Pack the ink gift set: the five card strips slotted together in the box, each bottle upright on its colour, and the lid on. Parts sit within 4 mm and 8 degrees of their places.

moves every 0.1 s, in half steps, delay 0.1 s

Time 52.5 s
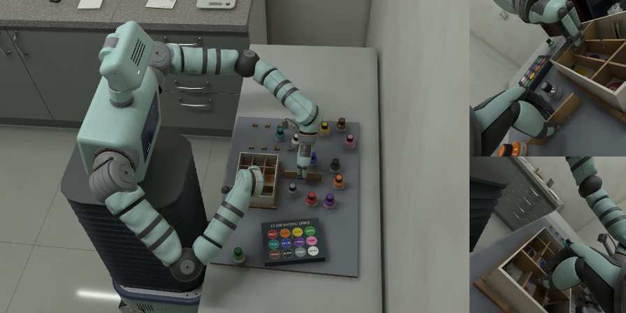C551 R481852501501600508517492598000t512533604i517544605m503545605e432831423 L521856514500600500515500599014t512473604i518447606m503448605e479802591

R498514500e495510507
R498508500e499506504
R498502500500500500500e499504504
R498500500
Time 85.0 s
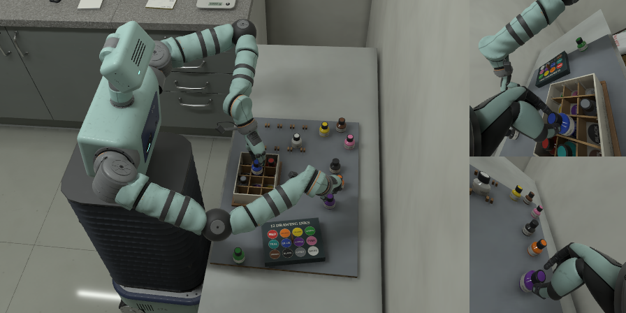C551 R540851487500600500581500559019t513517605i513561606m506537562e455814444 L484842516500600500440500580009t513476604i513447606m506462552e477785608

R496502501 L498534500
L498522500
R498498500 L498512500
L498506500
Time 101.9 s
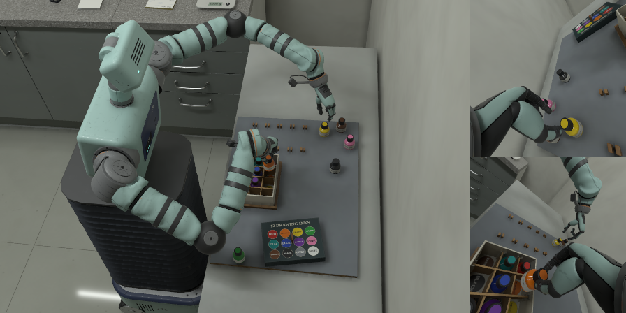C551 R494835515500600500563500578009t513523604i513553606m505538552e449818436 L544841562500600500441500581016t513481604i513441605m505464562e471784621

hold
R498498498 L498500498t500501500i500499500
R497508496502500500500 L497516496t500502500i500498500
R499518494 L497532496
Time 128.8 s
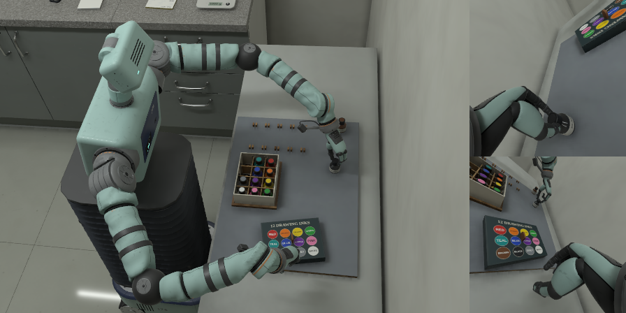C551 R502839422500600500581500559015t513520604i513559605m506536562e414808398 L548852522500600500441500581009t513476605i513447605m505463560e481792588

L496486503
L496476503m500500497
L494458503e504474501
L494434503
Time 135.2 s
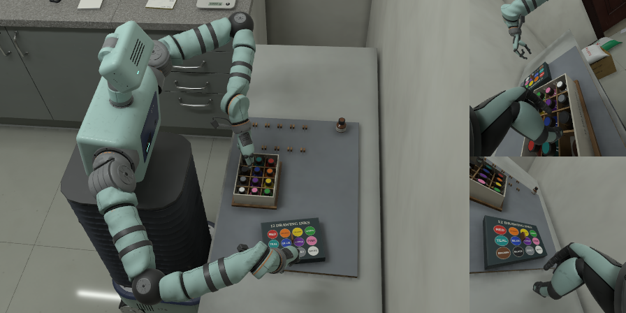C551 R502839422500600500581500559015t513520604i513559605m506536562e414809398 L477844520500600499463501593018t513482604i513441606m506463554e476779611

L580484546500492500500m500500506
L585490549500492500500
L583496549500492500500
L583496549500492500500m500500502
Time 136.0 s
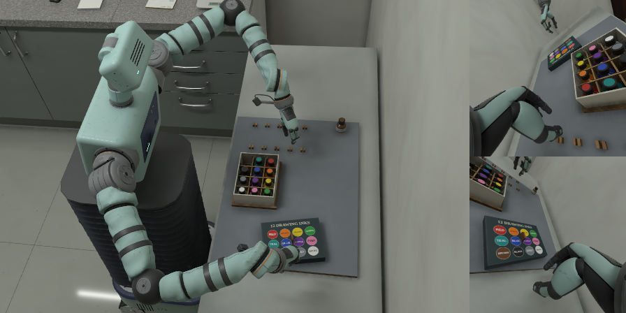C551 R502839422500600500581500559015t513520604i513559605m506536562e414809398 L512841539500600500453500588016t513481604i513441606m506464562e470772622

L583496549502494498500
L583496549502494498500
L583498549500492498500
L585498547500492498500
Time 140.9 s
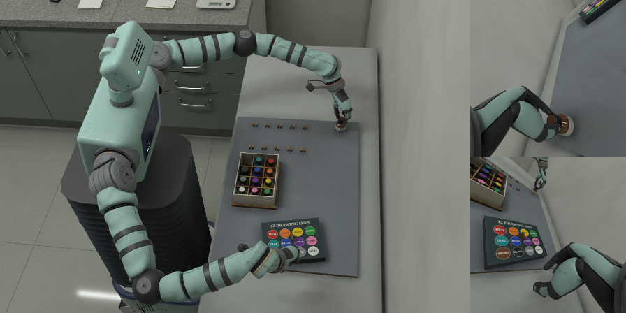C551 R503839422500600500581500559015t513520604i513559605m506536562e414809398 L559851566500600500441500580009t513477604i513447605m506463558e478792606

L485432496
L468432487m500500498
L446444476e482450541
L424468470e479452544
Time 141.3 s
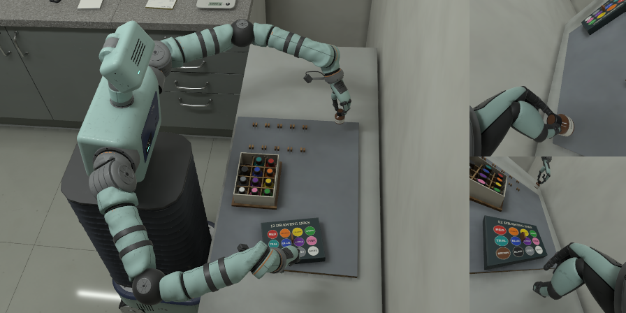C551 R503839422500600500581500559015t513520604i513559605m506536562e414809398 L555838564501600500441500580009t513477604i513447605m506463555e476784611

L411486464m500499498
L405496461
L405498461
L406498460
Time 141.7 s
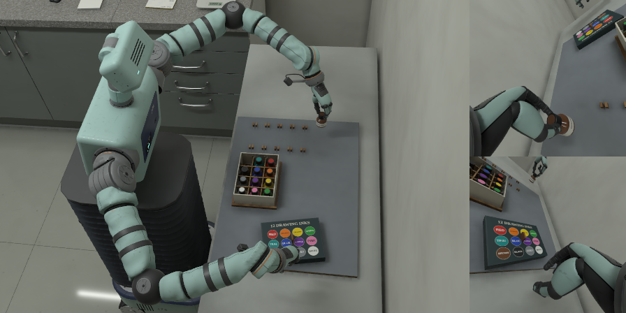C551 R502839422500600500581500559015t513520604i513559605m506536562e414809398 L538834556501600501440500580010t513477604i513447605m506463553e470774621

L406498460
L405498461
L404498459e496478499
L406498460e499482494
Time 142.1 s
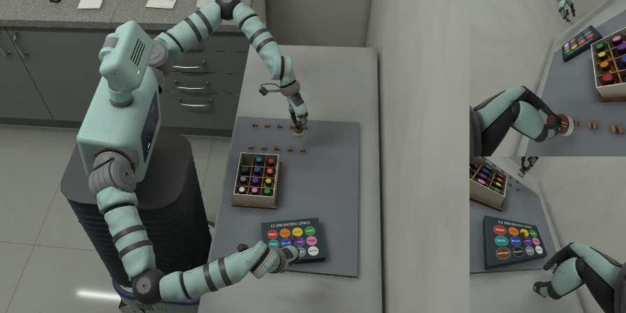C551 R502839422500600500581500559015t513520604i513559605m506536562e414809398 L517834547501600500441500580010t513477604i513447605m506462553e466768625

L406498460
L406498460
L408498460
L408498460
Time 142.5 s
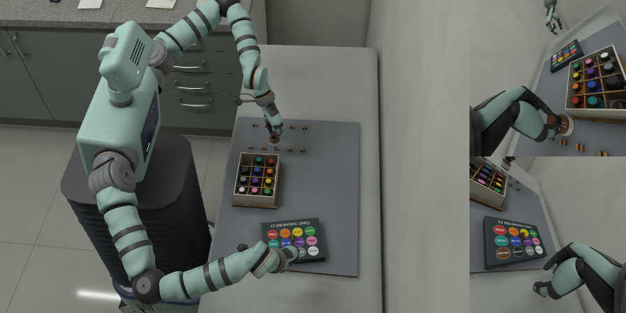C551 R502839422500600500581500559015t513520604i513559605m506536562e414809398 L500834539501600501441500580010t513477604i513447605m506462553e466765624

L409498462
L426498469
L448498480
L472498490
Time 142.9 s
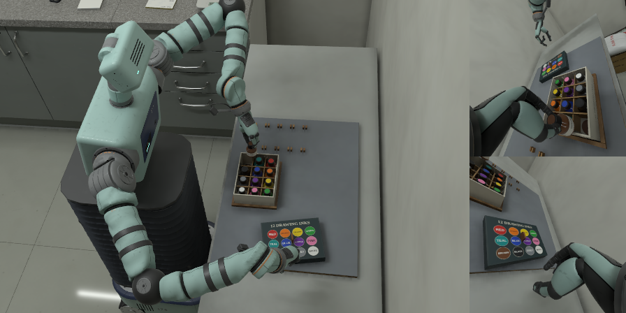C551 R502839422500600500581500559015t513520604i513559605m506536562e414809398 L480834530501600500441500581010t513477604i513447605m506462553e470766618

hold
hold
hold
hold
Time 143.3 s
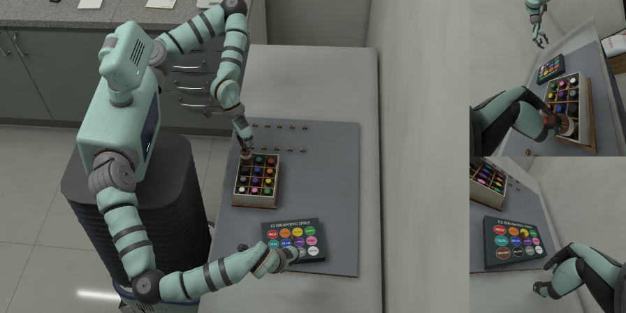C551 R502839422500600500581500559015t513520604i513559605m506536562e414809398 L475834528500600500441500581010t513477604i513447605m506462553e471766616

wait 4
L498498502
hold
hold
L498508500
L498520498
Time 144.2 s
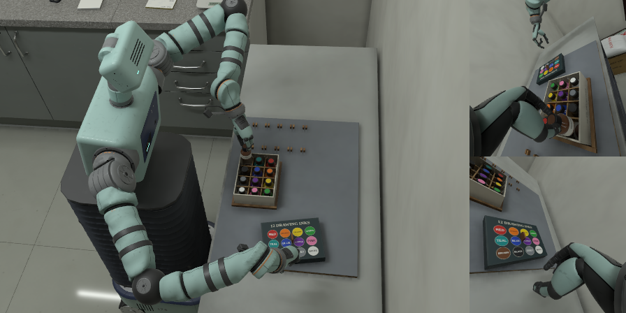C551 R502839422500600500581500559015t513520604i513559605m506536562e414809398 L475835528500600500441500581010t513477604i513447605m506462553e471766617

L496526501
L495526505
L497530505
L498536502
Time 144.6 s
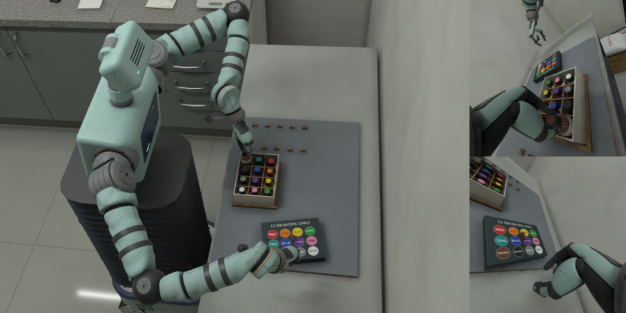C551 R503839422500600500581500559015t513520604i513559605m506536562e414809398 L475840528500600500441500581010t513477604i513447605m506462553e473771616

L498536500e507526493
L498532500
L498524502
L496514503
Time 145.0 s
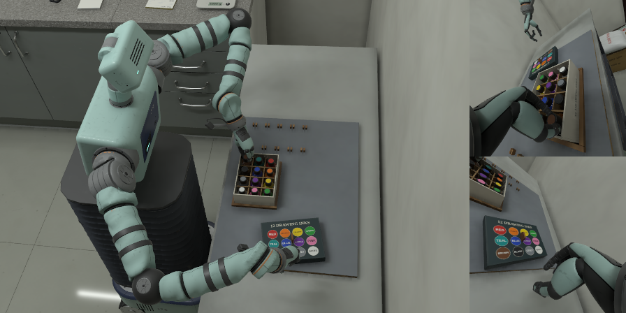C551 R502839422500600500581500559015t513520604i513559605m506536562e414808398 L475849528500600500441500581010t513477604i513447605m506462553e474777615

L496506503
L496502503
L496500503
L496500503
L496500503500500500500
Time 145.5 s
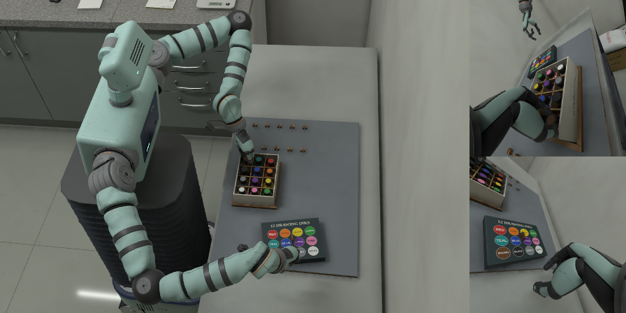C551 R502839422500600500581500559015t513520604i513559605m506536562e414808398 L475851528500600501441500581009t512476604i513447605m506462553e474779615

hold
L498498502
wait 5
Lt504482494i503517494
hold
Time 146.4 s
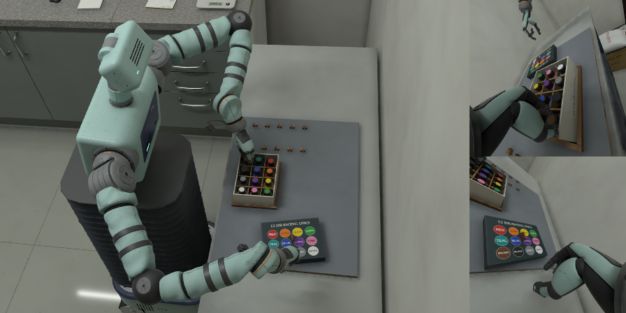C551 R502839422500600500581500559015t513520604i513559605m506536562e414808398 L475851528500600501441499581009t512476604i513447605m506462553e474779615

hold
Lt501492498i501508498
L496500503t499500500i500501500
Lt500501500i500499500
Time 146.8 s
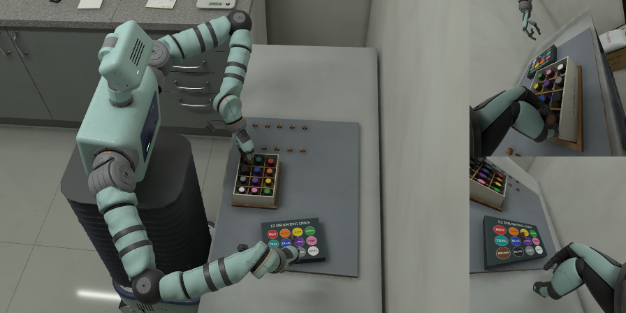C551 R502839422500600500581500559015t513520604i513559605m506536562e414808398 L475851528500600501441500581010t512476604i513446605m506462553e474779615

Lt500503500i500499499
Lt500504500i500499499
Lt500505500i500499499
Lt500506501i500499500
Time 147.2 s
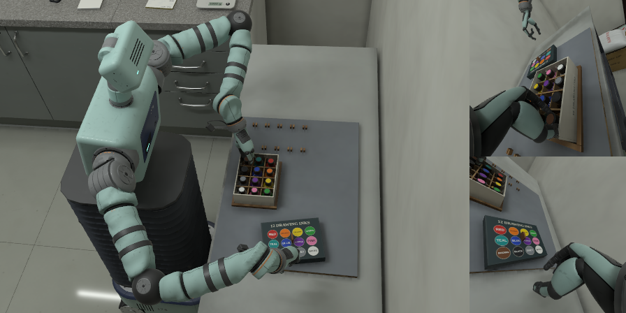C551 R502839422500600500581500559015t513520604i513559605m506536562e414808398 L475851528500600501441499581011t512476603i512443605m506462553e474779615

hold
Lt501507501
Lt501508501
L497492505t501509501i500501500
L497482505t501509501
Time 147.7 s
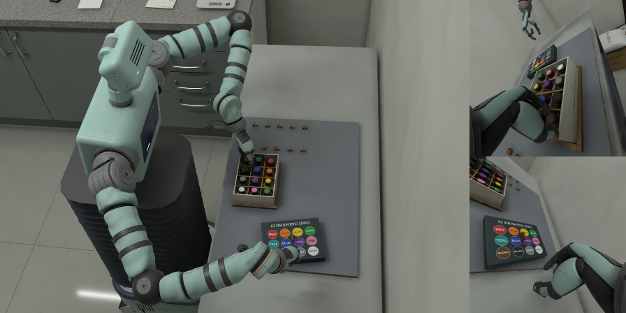C551 R502839422500600500581500559015t513520604i513559605m506536562e414808398 L475851528500600501441499581013t512477603i512442605m506462553e474779615

L504470487498494500500t500509501
L514462461498484502500
L526468437496474503500t500501500i500499500m500501502
L535482417495468505500t500496500i500498500m500500505
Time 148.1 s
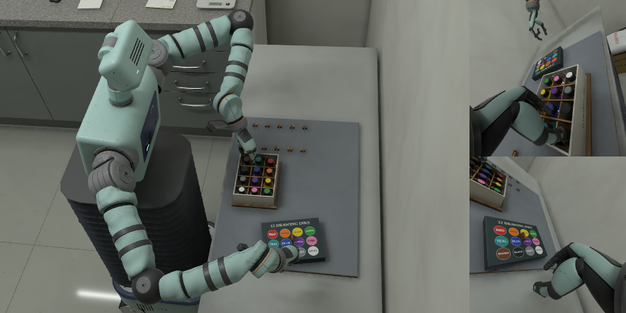C551 R502838423500600500581500559015t513520604i513559605m506536562e414808398 L478845522499600500434499575021t512486604i512443605m506462553e476776611

L540494408495466505500t500495500m499500506
L540496406494464503500m499500505e518508398
L538496409492464503500m500501504e510508399
L538494411492464501500t500499500m500501503e504510402
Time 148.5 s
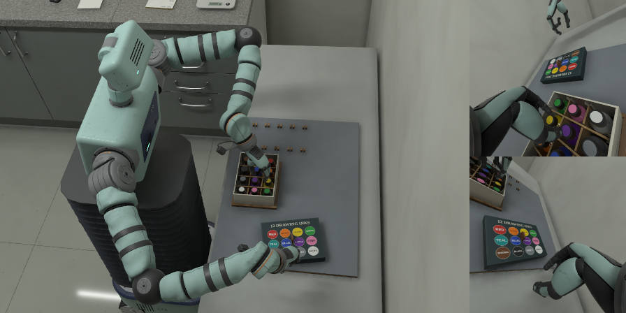C551 R503839422500600500581500559015t513520604i513559605m506536562e414808398 L487844501495600495417498555017t512482604i512441605m505463559e481777590

L538496411492464501500m500500503e496516401
L538496409490464502500e488516401
L538498409490464500500
L538498409492464499500
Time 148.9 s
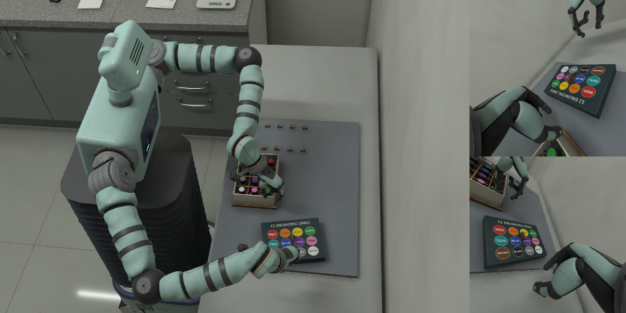C551 R503839422500600500581500559015t513520604i513559605m506536562e414808398 L496844481495599489405498531016t512481604i512441605m505464562e481779568

L540496408492464499500
L540496408491464497500
L532498422491468497500
L523496442493476497500
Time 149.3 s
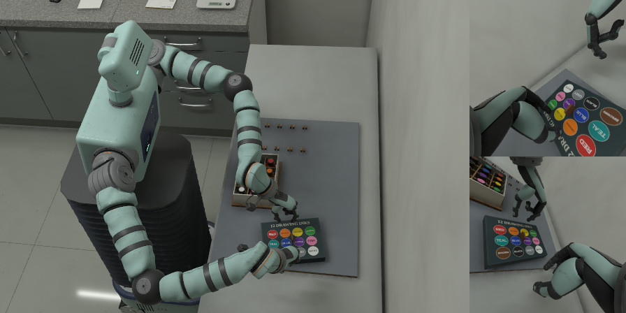C551 R502839422500600500581500559015t513520604i513559605m506536562e414808398 L505844460498599483400499504017t512481604i512441605m505463562e473784545

L515496467495486497500
L507496491495494497500
hold
hold
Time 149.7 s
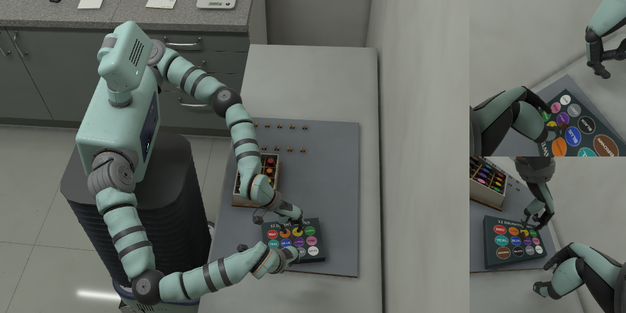C551 R502839422500600500581500559015t513520604i513559605m506536562e414808398 L508844453501598480400500495017t512481604i512441605m505463562e465787533

hold
hold
hold
hold
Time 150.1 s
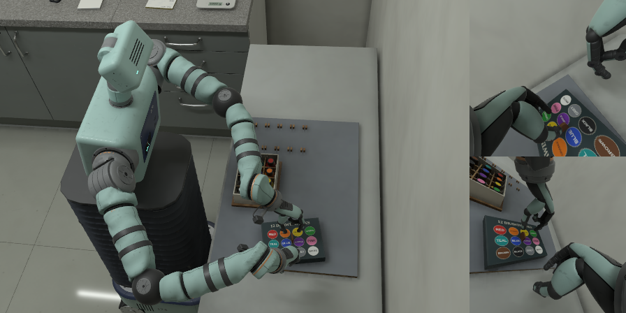C551 R502839422500600500581500559015t513520604i513559605m506536562e414808398 L508844453501598480400500495017t512481604i512441605m505463562e465787533

L497496505
L497494507
hold
hold
hold
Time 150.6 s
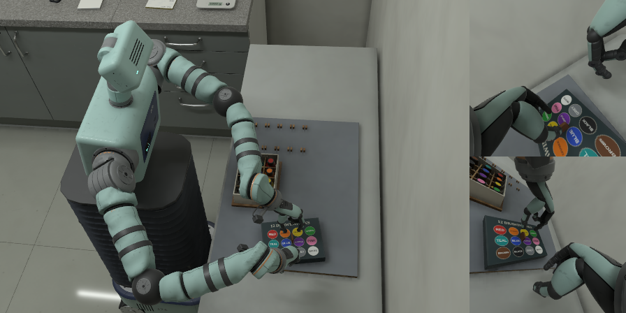C551 R502839422500600500581500559015t513520604i513559605m506536562e414808398 L508844454501598480400500495017t512481604i512441605m505463562e465787534

Lt500501500i500498500m500500501
Lt500507501i500490502m499500511
Lt500518501i502481501m499486531
Lt500526499i506475499m499466540
Lt501523498i504481498m500453531
Lm501458514
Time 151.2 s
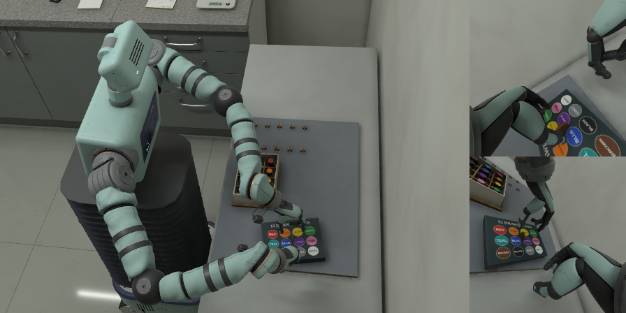C551 R502839422500600500581500559015t513520604i513559605m506536562e414808398 L508844454501598480400500495045t512496606i514423607m504454591e465787534

Li503495499m501475503
Lm501488500
Lt500501500
Lt500498501i501500500m501500500
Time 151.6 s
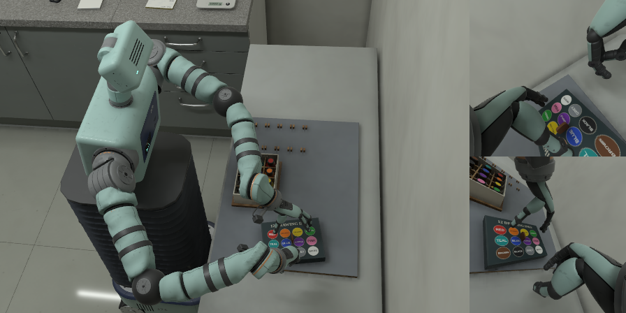C551 R502839422500600500581500559015t513520604i513559605m506536562e414808398 L508844454501598480400500495081t513510603i519411604m505412605e465787534

L496498503t500490501i501506501m500507500
Lt500489501i500512501m500512500
L499498504t499488501i500513501m500512500
L499500504t499489500i500511500m500512500
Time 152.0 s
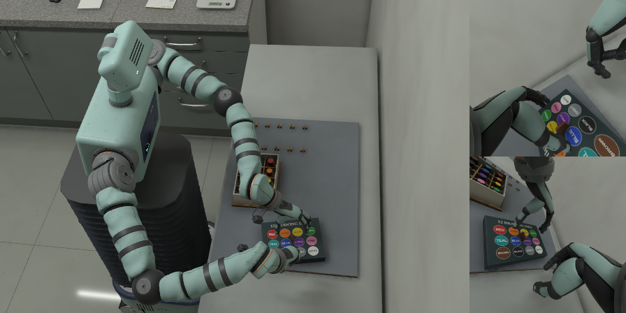C551 R502839422500600500581500559015t513520604i513559605m506536562e414808398 L508844454501598480400500495069t513501605i520420606m505419605e465787533

Lt500489500i500510500m500512500
L496498503t500489500i500510500m500512500
L496500503t500489500i500510500m500512500
Lt500490500i500511500m500512500
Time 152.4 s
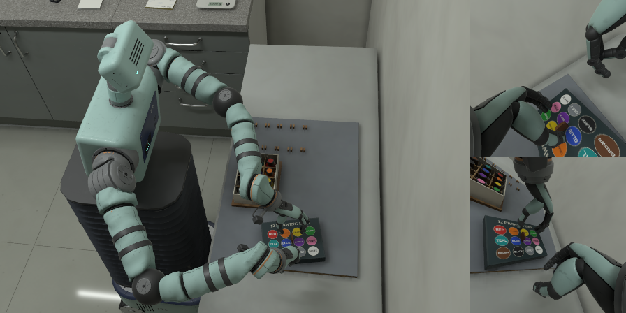C551 R502839422500600500581500559015t513520604i513559605m506536562e414808398 L508844454501598480400500495043t513489605i520432606m505433606e465787533

L499498504t500490500i500511500m500508500
L499500504t500494500i500507500m500506500
Lt500496500i500505500m500504500
L497498505t500498499i500503499m500502499
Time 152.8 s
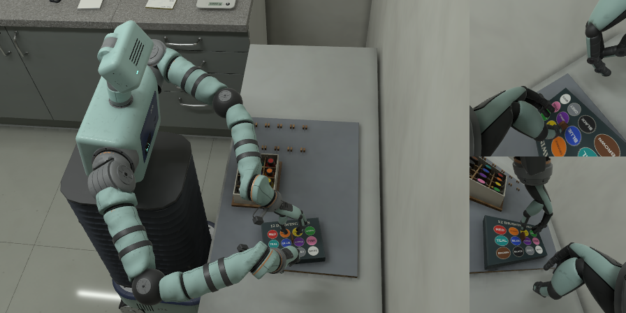C551 R502839422500600500581500559015t513520604i513559605m506536562e414808398 L508845454501598480400500495024t513479605i520443606m505443606e465788533

L497500505t501491497i500505498m500505498
Lt500498500i500500499m500501500
Li500499500
L496500503m500498501
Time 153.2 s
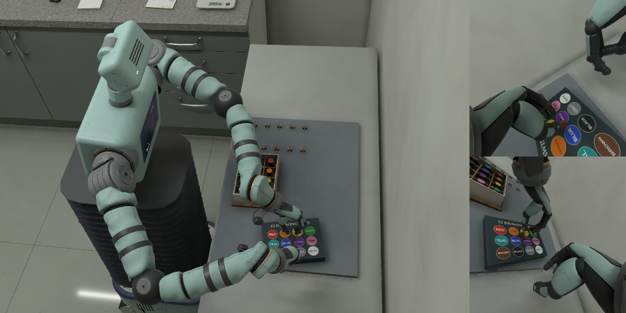C551 R502839422500600500581500559015t513520604i513559605m506536562e414808398 L508846454501598480400500495015t513474604i520447604m505447605e465788533

Li500499501
L499500504
L499502504
L499508504
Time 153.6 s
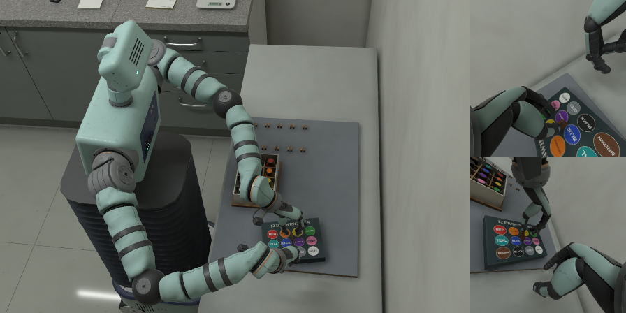C551 R502839422500600500581500559015t513520604i513559605m506536562e414808398 L508847454501598480400500495018t513476605i520445605m505445605e465788533

L496518503
L496526503
L499524504
L497518505
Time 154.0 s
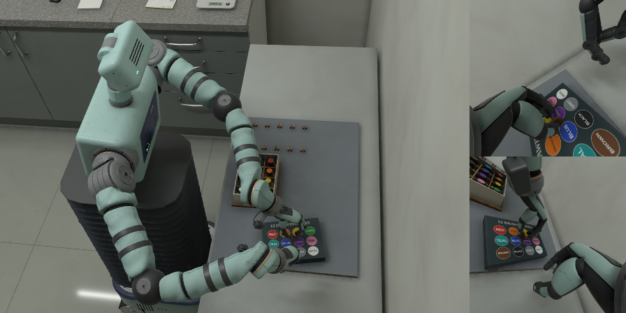C551 R502839422500600500581500559015t513520604i513559605m506536562e414808398 L508852454501598480400500495018t513476605i520445606m505445605e464791533

L496508503500500500500
L498502502
L499500504
hold
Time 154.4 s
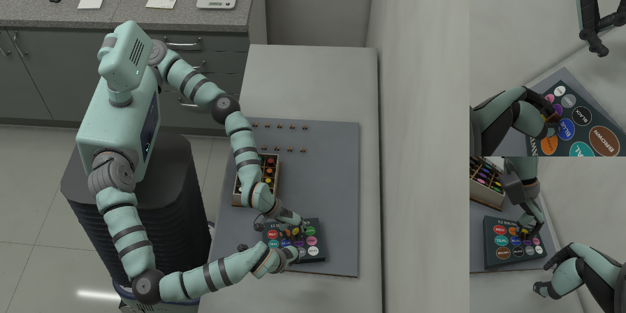C551 R502839422500600500581500559015t513520604i513559605m506536562e414808398 L508854454501598480400500495018t513476605i520445606m505445605e463793532

hold
Lt500498500i500501500m500501500
Lt500494500i500506500m500505500
hold
Lt500494500i500506500m500505500
Lt500494500i500506500m500505500
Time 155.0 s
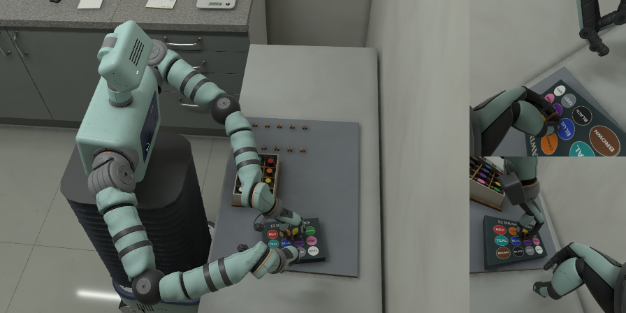C551 R502839422500600500581500559015t513520604i513559605m506536562e414808398 L508854454501598480400500495011t513472605i520449606m505449605e463794532

Lt500495500i500506500m500505500
Lt500494500i500506500m500506500
Lt500499499i500501499m500504499
L496496503t501492497i499504498m500502498
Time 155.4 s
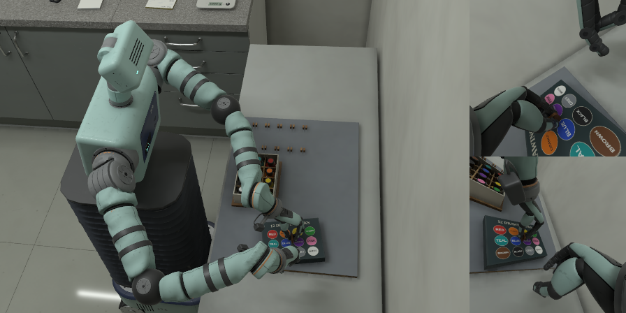C551 R502839422500600500581500559015t513520604i513559605m506536562e414808398 L508854454501598480400500495003t513468605i520454606m505453606e463793532

L496496503t501487495i498506497m499504497
L497494505t502483494i498508497m499505497
L497486505m499506497
L499474504
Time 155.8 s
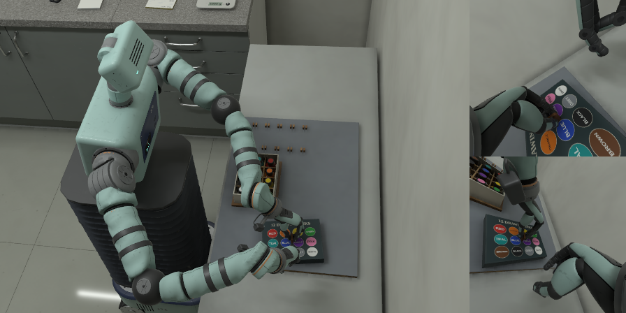C551 R502839422500600500581500559015t513520604i513559605m506536562e414808398 L508854454501598480400500495001t513467605i520454606m505454605e463793532

L496454511
L491434520e526454522
L484430537
L475438557
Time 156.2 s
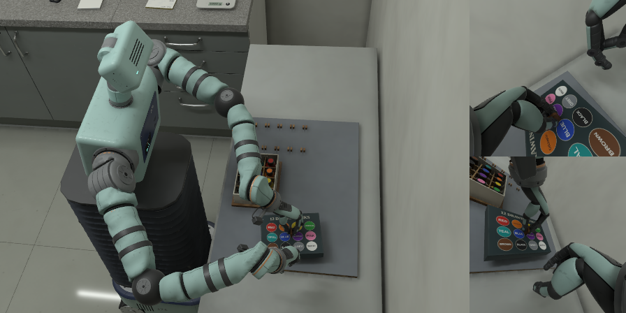C551 R502839422500600500581500559015t513520604i513559605m506536562e414808398 L507847455501598480400500495000t513467605i520454606m505454605e467787536

L469452572
L464466581502502502500
L469480570502512502500
L479490548502526500500
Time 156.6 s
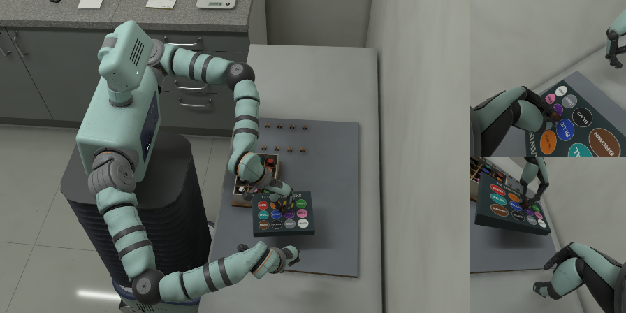C551 R502839422500600500581500559015t513520604i513559605m506536562e414808398 L501835470501598480400500495000t513467605i520454606m505454605e476777551

L485496535502534500500
L487498532502536500500
L487498531502536498500e513504553
L487496531500538498500e510504551
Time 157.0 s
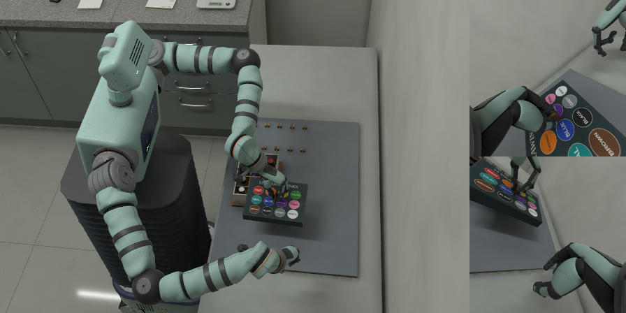C551 R502839422500600500581500559015t513520604i513559605m506536562e414808398 L497834477498598481401501515000t513467605i520454606m505454605e480776565

L487496531500536500500
L487496531500536500500
L487498531500536498500
L485498531500536498500
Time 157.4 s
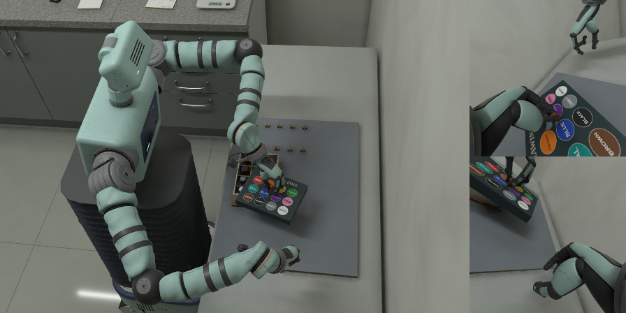C551 R502839422500600500581500559015t513520604i513559605m506536562e414808398 L494834485494598482411503545000t513467605i520454606m505454605e482777577

L485496531500536498500
L487496531500536498500
L487498531500536500500
L487498531500536500500
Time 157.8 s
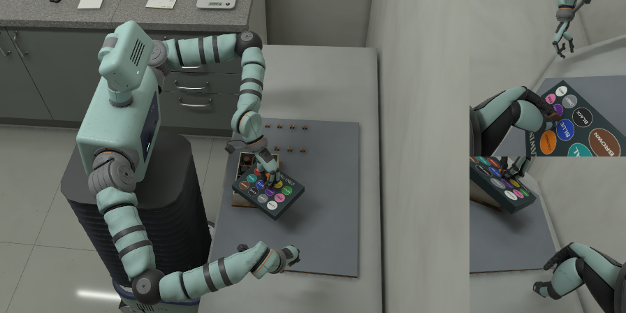C551 R502839422500600500581500559015t513520604i513559605m506536562e414808398 L491834491491598484427504568000t513467605i520454606m505454605e482779588

L487496531500536498500
L487496531500536498500
L486498529500536498500
L486498529498536498500
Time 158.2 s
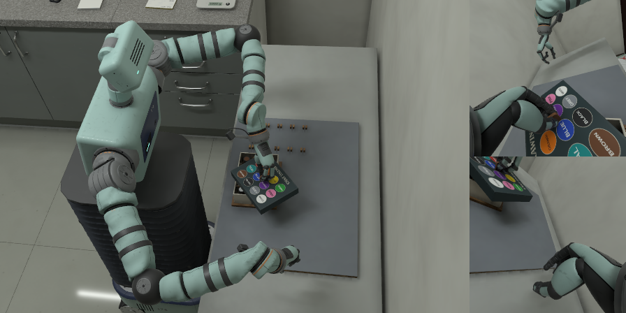C551 R502839422500600500581500559015t513520604i513559605m506536562e414808398 L489834497488598487446505584000t513467605i520454606m505454605e480779597

L487496531498536500500
L487496531500538500500
L487498531500538498500
L487498531498536498500
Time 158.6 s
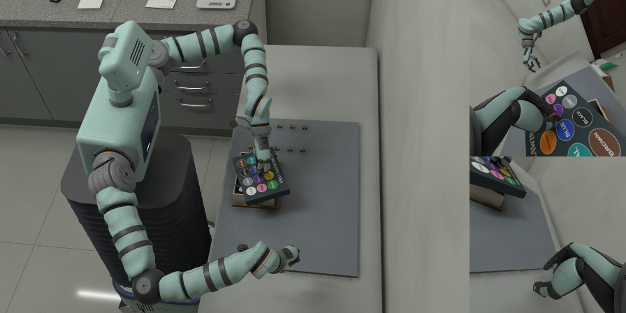C551 R502839422500600500581500559015t513520604i513559605m506536562e414808398 L486834504485598490474506596000t513467605i520454606m505454605e479780603

L486496529498536498500
L486498529498538498500
L488498526500532500500
L489498522500524500500
